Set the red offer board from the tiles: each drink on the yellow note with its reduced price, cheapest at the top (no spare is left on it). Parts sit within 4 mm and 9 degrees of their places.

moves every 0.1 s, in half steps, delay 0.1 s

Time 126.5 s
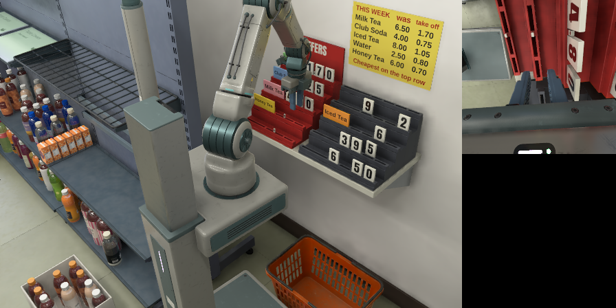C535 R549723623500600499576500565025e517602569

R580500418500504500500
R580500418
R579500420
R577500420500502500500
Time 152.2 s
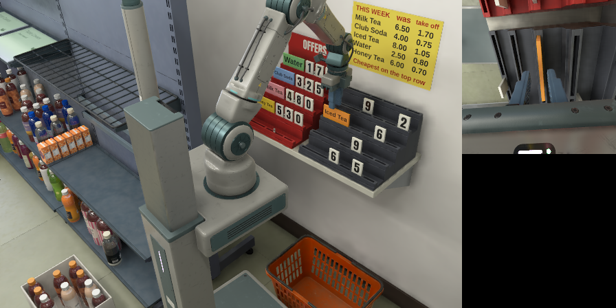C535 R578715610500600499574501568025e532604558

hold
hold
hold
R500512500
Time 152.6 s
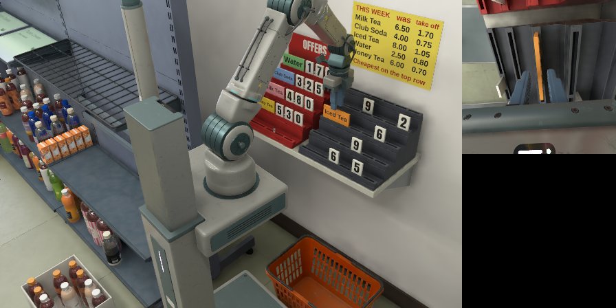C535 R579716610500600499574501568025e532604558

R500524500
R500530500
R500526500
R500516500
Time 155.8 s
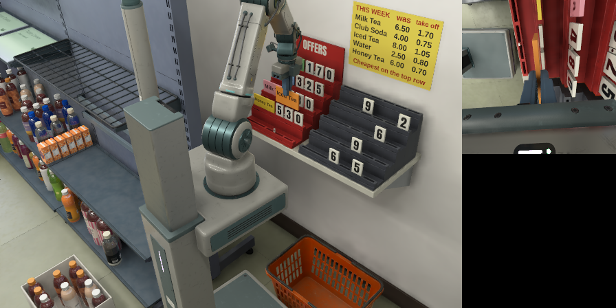C535 R533713633500600499574500568005e512600568

R405526548
R407532547
R414542544
R425552536
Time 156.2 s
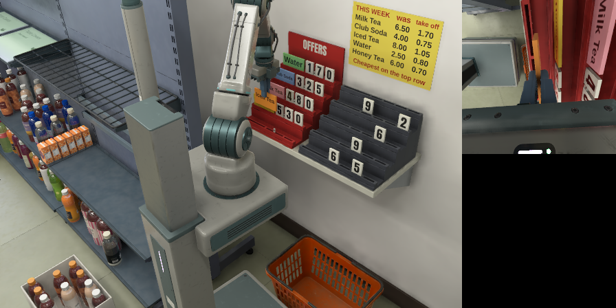C535 R514720643501600499574500568005e506604577

R450558525
R475556513
R493544505
R498528500
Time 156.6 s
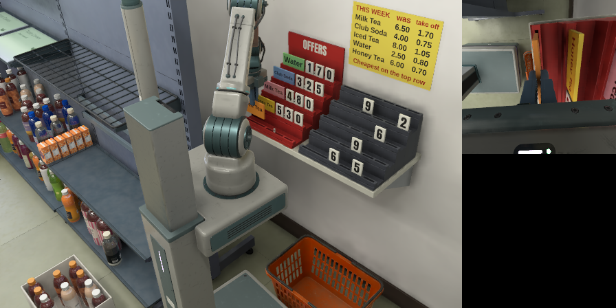C535 R507731646501600499574500568005e504610585

R500514498
hold
hold
hold
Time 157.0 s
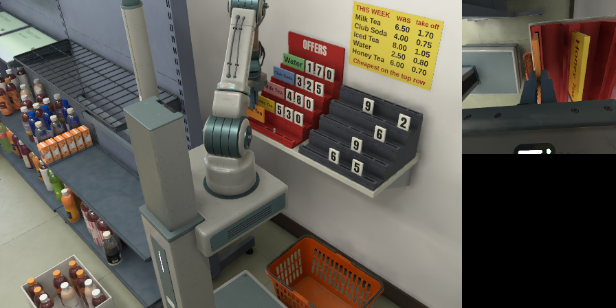C535 R507732646501600499574500568005e504611585

R500498500
hold
R500504500
R500516500
R500526500
R500528500
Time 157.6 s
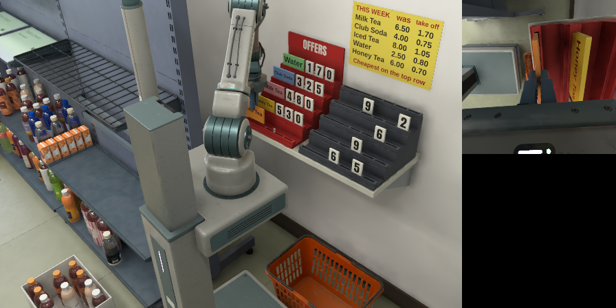C535 R507735646501600499574500568005e504612587

R500526498
R500526498
R500522500
hold
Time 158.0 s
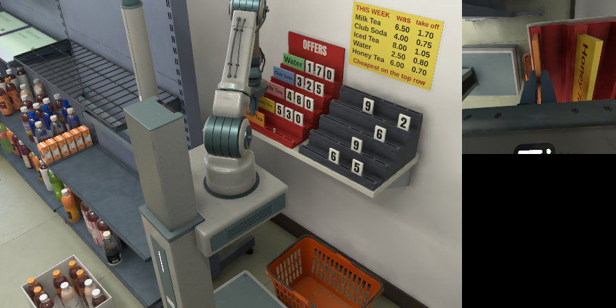C535 R507740646501600499574500568005e505615589

hold
hold
R500500500500500500520
hold
hold
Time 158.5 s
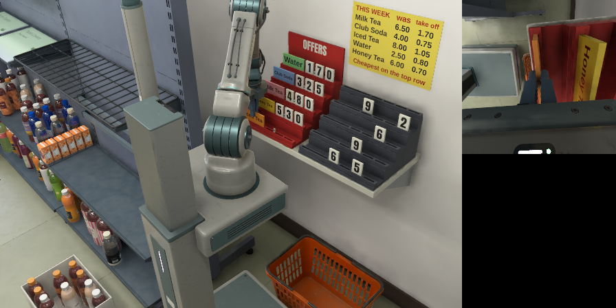C535 R507741646501600499574500568024e505615590

hold
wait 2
R500486500
R503474496
R518464481
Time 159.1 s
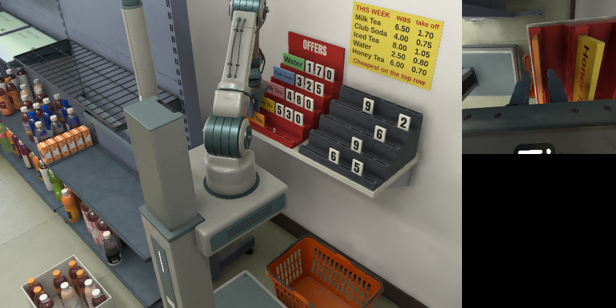C535 R507738646501600499574500568025e505614588

R534466462
R555472442
R568484426
R575494419
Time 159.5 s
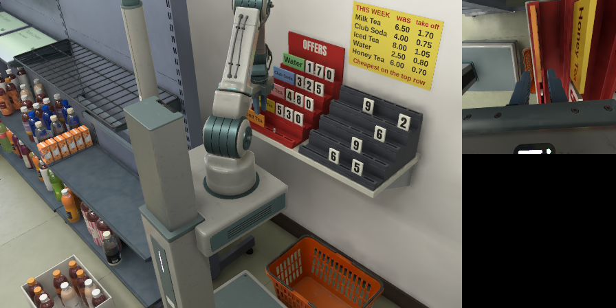C535 R517733635501600499574500568025e509607580

R576498417
R576500417
R576498417
R576500417
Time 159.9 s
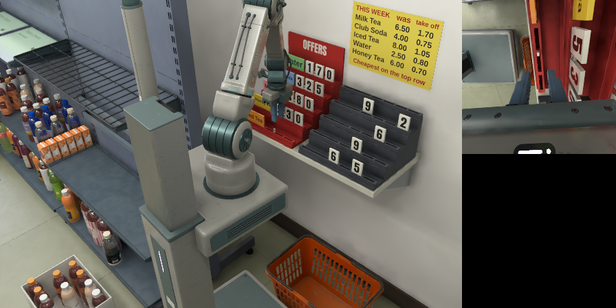C535 R532733619500600499574500568025e517603570

R576500417e530486455
R576500417e529488457
R575498419
R576500417
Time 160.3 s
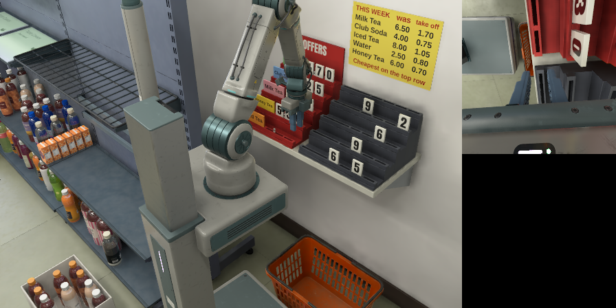C535 R547732602500600499574501568025e524600560

R578500418
R576500417
R574500419
R566502428
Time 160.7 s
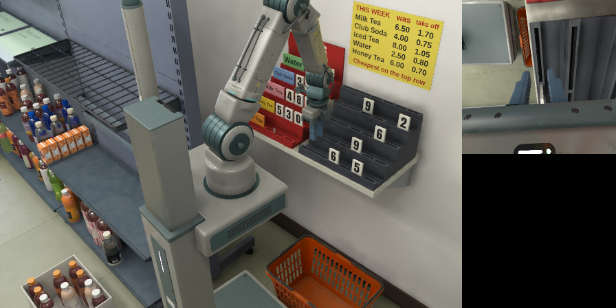C535 R562733585500600499574501568025e531600550

R555506442
R539508459
R526510473
R513508486
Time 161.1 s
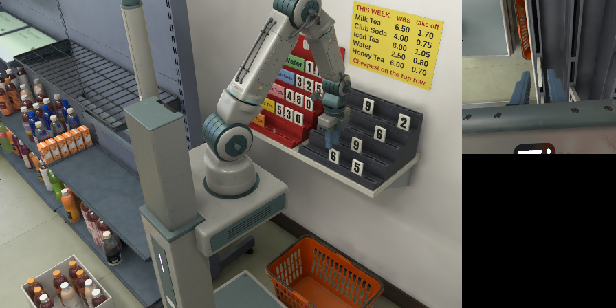C535 R571734576500600499574501568025e536601545

R505504495
hold
hold
R500512500
R500524500
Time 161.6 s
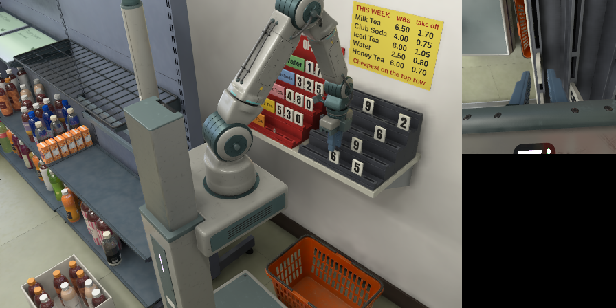C535 R572735575500600499574501568025e537602545

R500530500
R500524498
R500516498
R500510500
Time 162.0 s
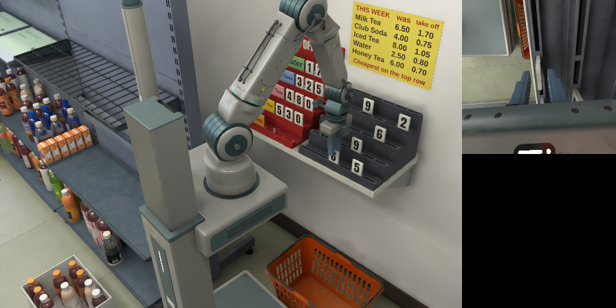C535 R572740575500600499574501568025e540604547

hold
hold
R500500500500500500475
hold
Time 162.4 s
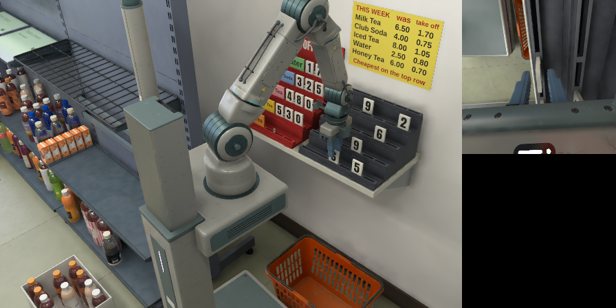C535 R572741575500600499574501568025e540605548

hold
hold
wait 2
R500486500
R500470500
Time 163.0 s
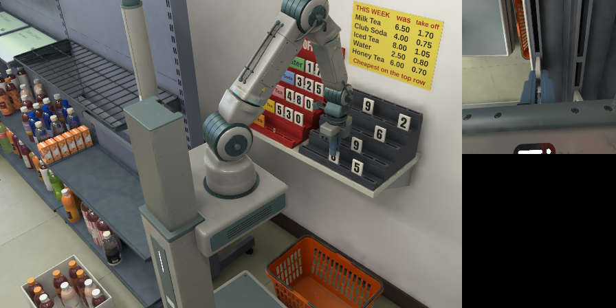C535 R572741575500600499574501568005e540604547

R498446500
R493432505
R474430527
R450442555
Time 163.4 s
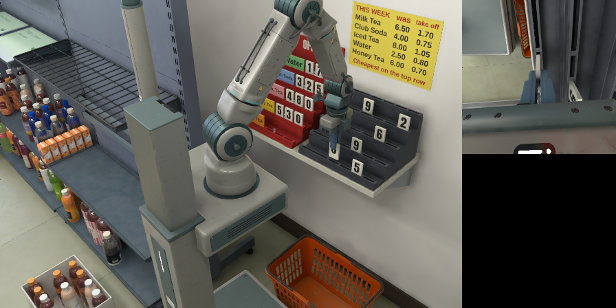C535 R571730576500600499574500568005e532598543

R431466578
R422488584
R419504586
R419508586
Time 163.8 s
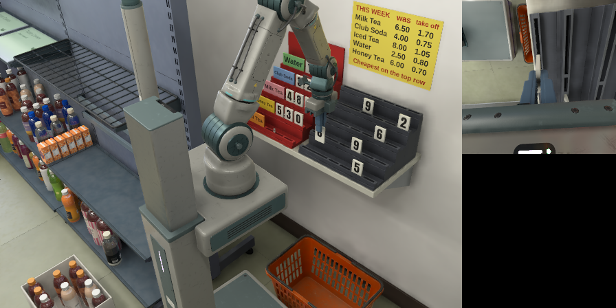C535 R557724591500600499574501568005e524596550

R419508588
R421508588
R421508588
R419510586
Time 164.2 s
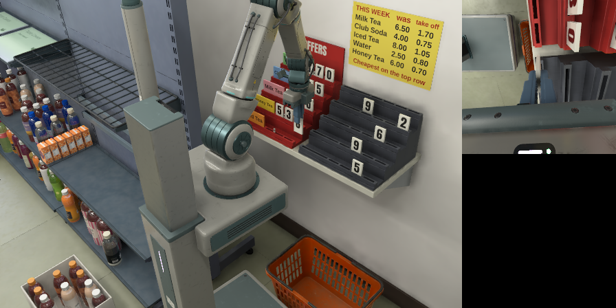C535 R541725609500600498574501568005e519598561

R422510584e466520556
R426512581
R439516567
R453520550
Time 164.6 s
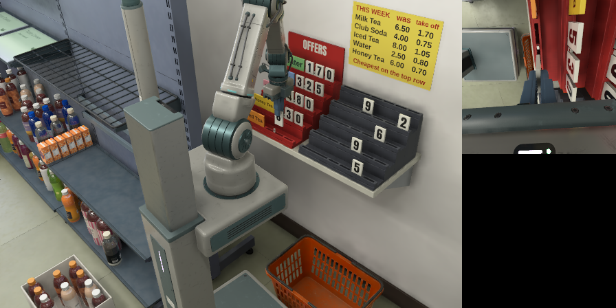C535 R526728626501600498574501568005e513603572

R474524527
R490522510
R500514502
hold
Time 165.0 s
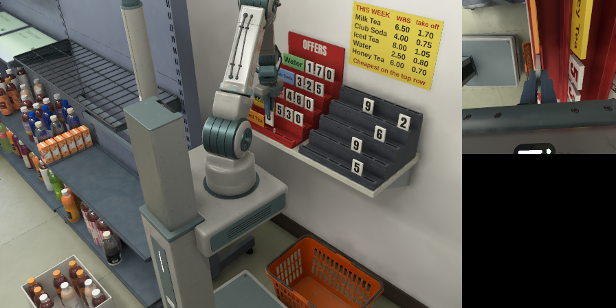C535 R521732631500600499574501568005e512606576

hold
R500512498
R502522498
R502528498
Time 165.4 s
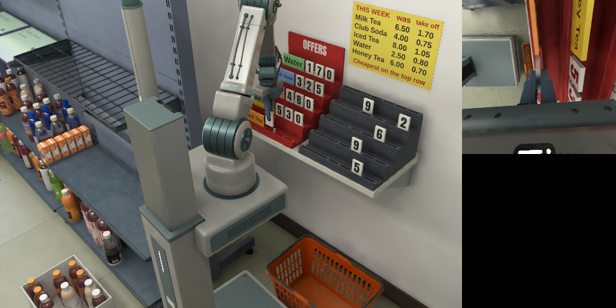C535 R521734631500600499574501568005e513607578

R500526500
R500526500
R500526500
R500518500
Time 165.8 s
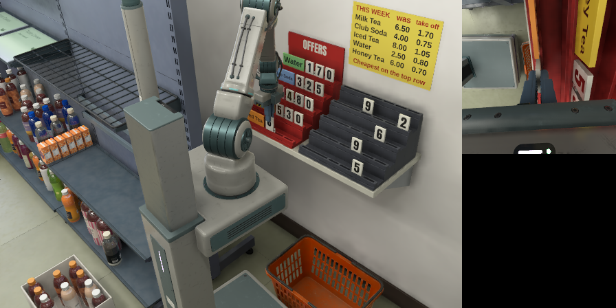C535 R521739631500600499574501568005e514610581

hold
hold
hold
hold
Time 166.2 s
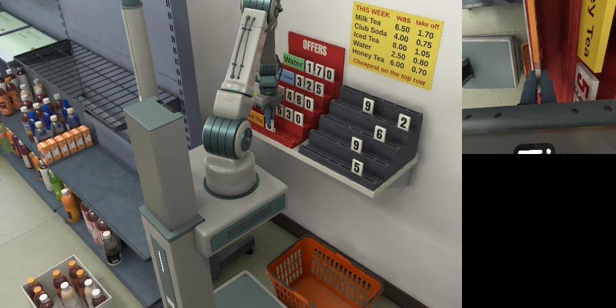C535 R521741631500600499574501568005e514610581

R500500500500500500520
hold
hold
hold
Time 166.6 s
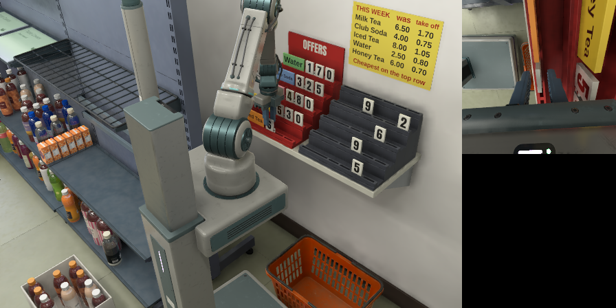C535 R521741631500600499574501568025e514611581

hold
hold
hold
hold
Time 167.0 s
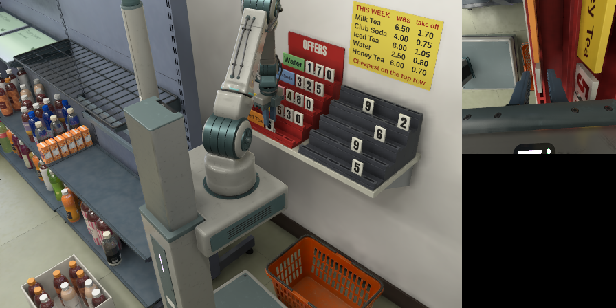C535 R521741631500600499574501568025e514611581

hold
R500486500
R503470496
R515454487
R534448474
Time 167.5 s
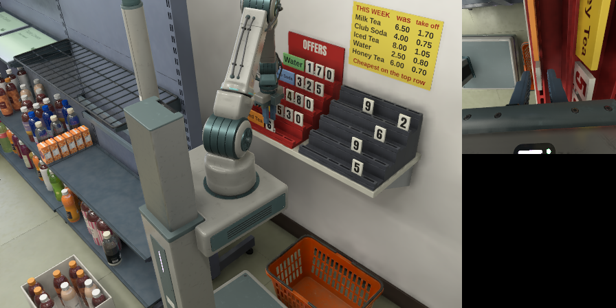C535 R522737630500600499573500568025e514607578

R560454455
R580466439
R590478428
R593486425
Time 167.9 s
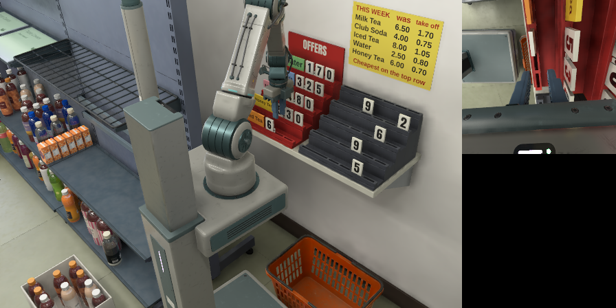C535 R534729621500600499574500568025e519602566

R595490425
R594492427
R594492427
R592492427
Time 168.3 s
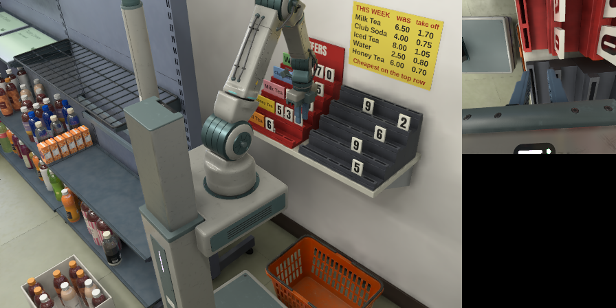C535 R553727606500600499574501568025e527600556

R592490427
R594490427
R594492427
R592494427
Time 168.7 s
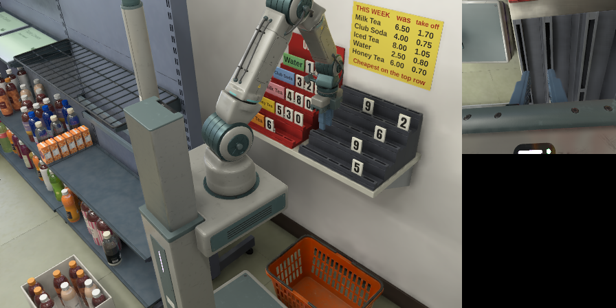C535 R572725591500600499574501568025e534600547

R580494437
R568498446
R548504463
R534508474
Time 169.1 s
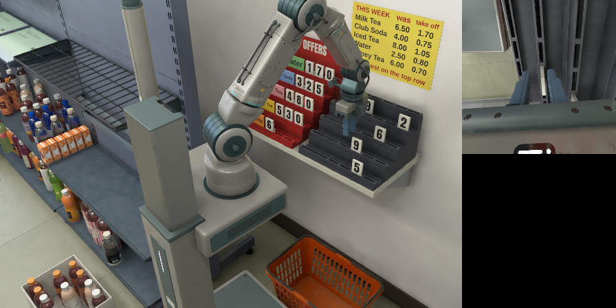C535 R587724578500600499574501568025e540603541

R515506487
hold
hold
hold
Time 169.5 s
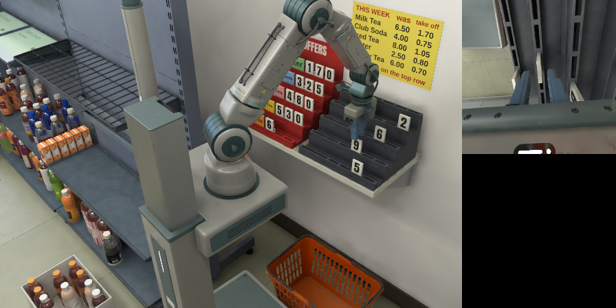C535 R590725576500600499574501568025e541603540

hold
R500512500
R500524500
R502530500
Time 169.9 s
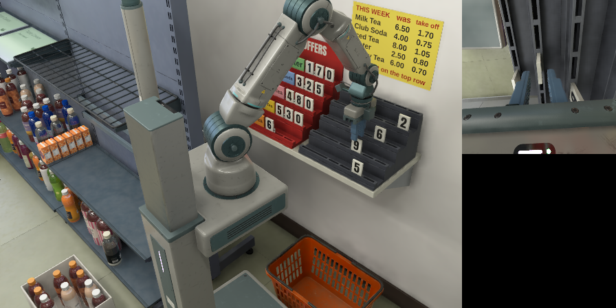C535 R590727576500600499574501568025e542604541

R502526500
R500518500
hold
R498504500
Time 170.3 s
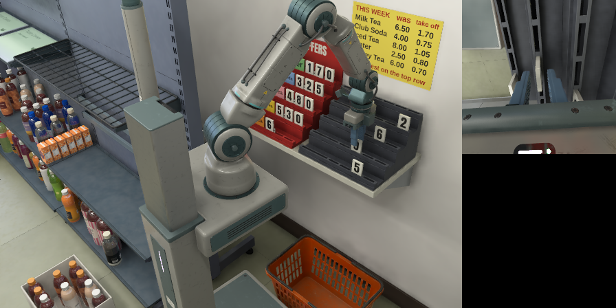C535 R590731576500600499574501568025e544606542

hold
R500500500500500500475
hold
hold
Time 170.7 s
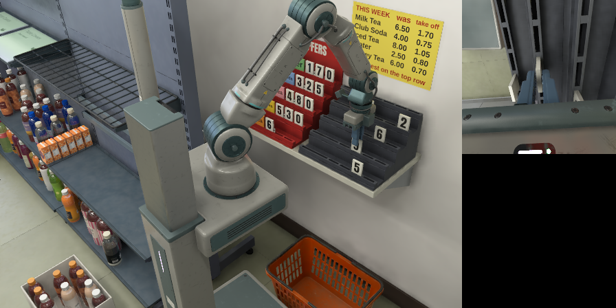C535 R590731576500600499574501568005e544606542

hold
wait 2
R500488500
R500474500
R500452500
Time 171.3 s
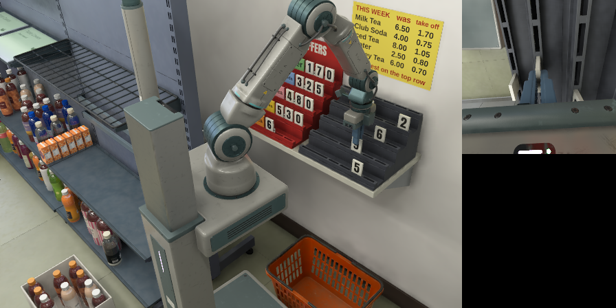C535 R590729576500600499574501568005e543605541

R495438503
R474434517
R450444537
R430470553
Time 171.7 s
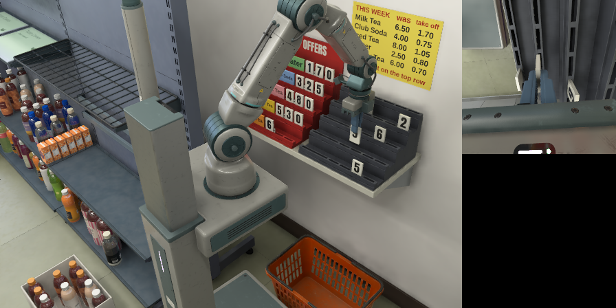C535 R585717579500600499574500568005e535599540

R418496561
R416514565
R414518564e471496541
R416520563
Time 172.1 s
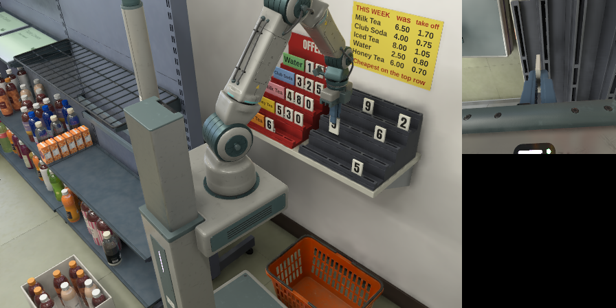C535 R569718592500600499574501568005e528597546

R416518563
R416520563
R416520563
R416520563
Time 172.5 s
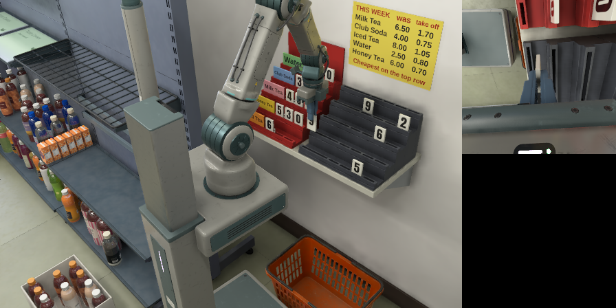C535 R552722605500600499574501568005e523598555

R416520563
R418520561
R423524558
R436528546
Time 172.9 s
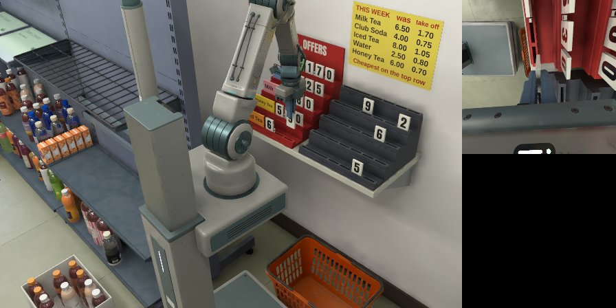C535 R536726617500600498574501568005e519600564

R452528535
R474526517
R493522507
R500514500
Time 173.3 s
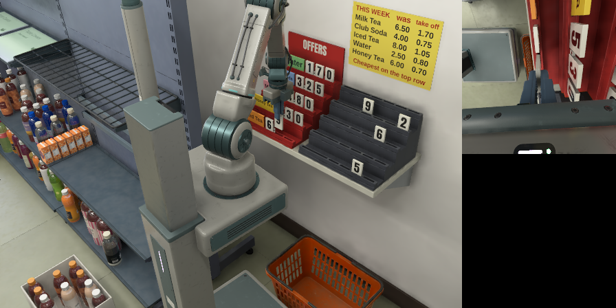C535 R529732622500600499574501568005e517603570

hold
hold
hold
hold
R500510498
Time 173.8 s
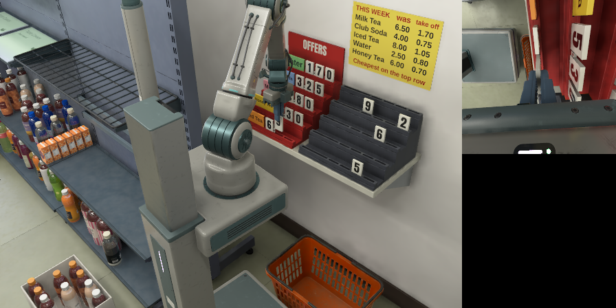C535 R529732622500600499574501568005e517604571

R500522498
R500528500
R500526500
R500526500
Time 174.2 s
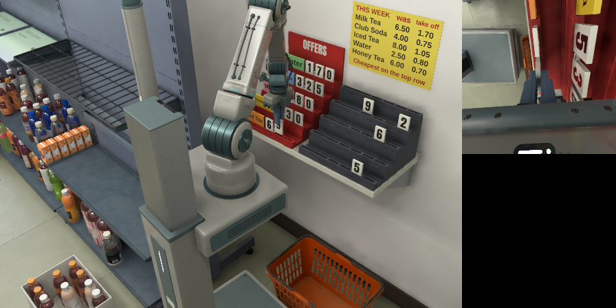C535 R529737622500600499574501568005e519606574

R500526500
R500518500
hold
hold
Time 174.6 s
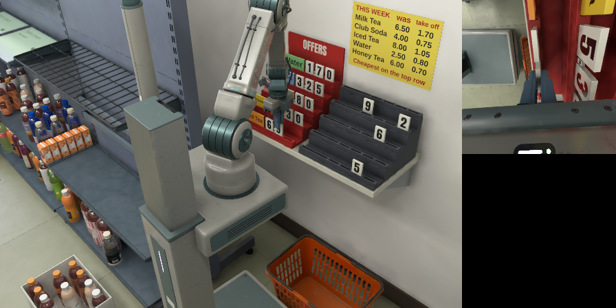C535 R529741622500600499574501568005e519608576

hold
hold
R500500500500500500520
hold
hold
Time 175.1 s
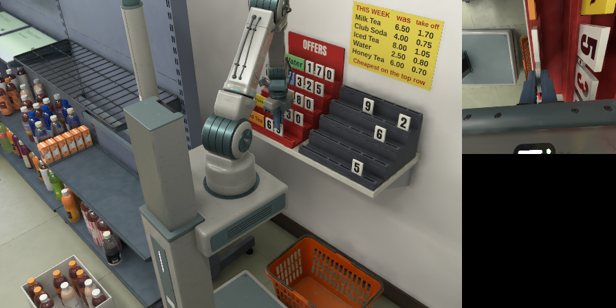C535 R529741622500600499574501568025e519608576

hold
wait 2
R502486500
R505474497
R518464481
